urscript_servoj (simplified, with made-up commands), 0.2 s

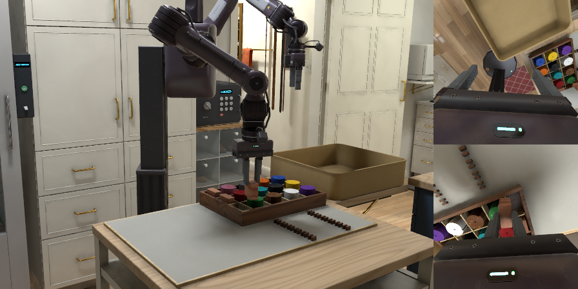R joints 50 113 -82 114 -57 2 -14, 239 -528 135, 0 1 -100, -96 -29 0, 23. L joints 151 -8 -134 97 -27 54 -159, 440 -55 373, 0 0 -100, 0 -100 0, 110. Torso joints 886. Base. Camera 108 -1868 523, 2 98 -21, 100 -2 1
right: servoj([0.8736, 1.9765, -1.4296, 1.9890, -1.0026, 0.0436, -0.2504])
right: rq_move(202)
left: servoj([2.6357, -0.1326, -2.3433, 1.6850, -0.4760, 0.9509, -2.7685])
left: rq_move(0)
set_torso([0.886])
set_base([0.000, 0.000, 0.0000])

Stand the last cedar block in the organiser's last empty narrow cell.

right: servoj([0.8307, 2.0220, -1.4754, 2.0154, -0.9196, 0.0415, -0.4733])
right: rq_move(225)
left: servoj([2.6344, -0.1340, -2.3442, 1.6823, -0.4759, 0.9515, -2.7691])
set_base([0.000, 0.000, -0.0001])
